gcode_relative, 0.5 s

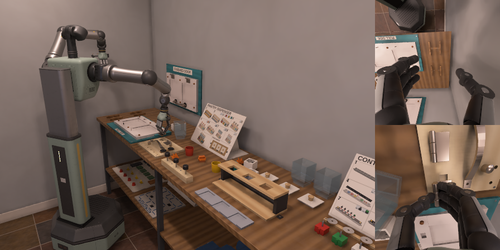R 302 -540 897, -6 5 -100, -84 53 7, 5, tips 0 -14 143, 23 9 146, 0 9 146, -23 9 146. L 577 191 1272, -1 0 -100, 63 77 -1, 76, tips 0 48 145, 23 -46 147, 0 -46 146, -23 -46 147. Base. Camera -1443 -1523 1619, 86 39 -32, 41 -91 0

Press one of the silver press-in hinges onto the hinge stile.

T1 G91 G1 X70.1 Y75.3 Z6.1 A0.0 B0.0 C0.0 S0.0
T2 G91 G1 X0.9 Y-0.2 Z-0.4 A0.0 B0.0 C0.0 S76.5
